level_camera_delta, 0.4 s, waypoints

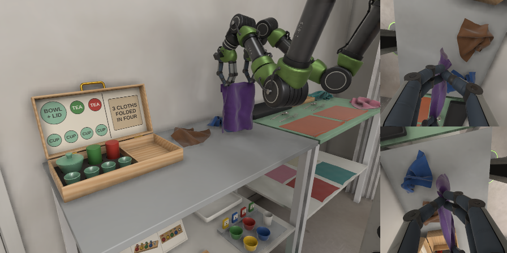R 285 162 1145, 1 100 0, 55 -1 -84, 0, tips 0 -6 145, 12 8 146, -12 6 147. L 152 158 1044, 0 100 0, -68 0 73, 0, tips 0 4 145, 12 -6 146, -12 -7 147. Base. Camera 1290, 0 32 95, 100 1 0

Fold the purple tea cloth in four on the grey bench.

R503499504500500501500t500523486i500484492m500481490 L496501497500500500501t500477486i500518491m500518491 B500500500
